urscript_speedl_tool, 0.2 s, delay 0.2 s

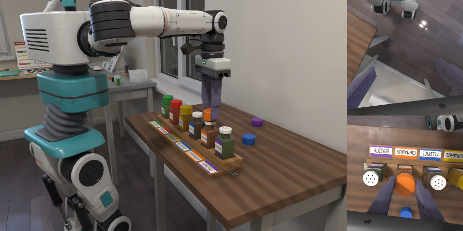R 105 269 799, 0 100 0, -36 0 93, 42. L -308 53 1354, 0 100 0, -90 0 43, 128. Base. Camera 412, -1 33 95, 100 2 0

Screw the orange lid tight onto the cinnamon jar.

speedl(in_tool([0.005, -0.004, 0.006, 0.00, 0.00, 0.00]), a=5) # right
rq_move(184) # right
speedl(in_tool([0.000, 0.000, 0.000, 0.00, 0.00, 0.00]), a=5) # left
rq_move(0) # left
set_base([0.000, 0.000, 0.00])
